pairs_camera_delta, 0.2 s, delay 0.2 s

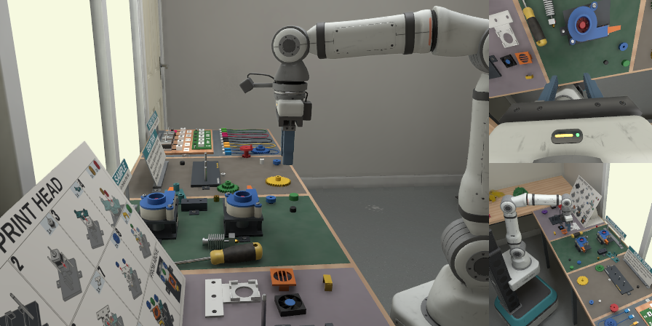R 89 -18 863, -1 95 31, 2 -31 95, 50. Camera 1244, 1 -95 -31

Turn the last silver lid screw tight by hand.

done
